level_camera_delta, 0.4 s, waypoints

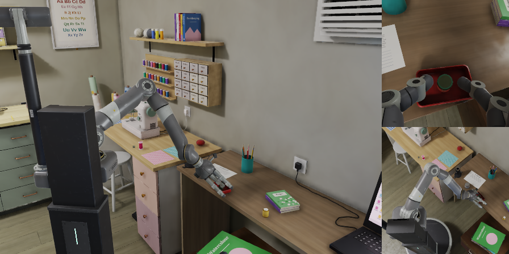R 154 855 1560, 66 73 16, 27 -3 -96, 41, tips 0 -33 175, 30 118 163, 0 31 178, -30 118 163. Base. Camera 902, 0 32 95, 100 1 0

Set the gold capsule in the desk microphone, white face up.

R517464472500500500504t500498500i500506495m500501500r500503497 B500500500
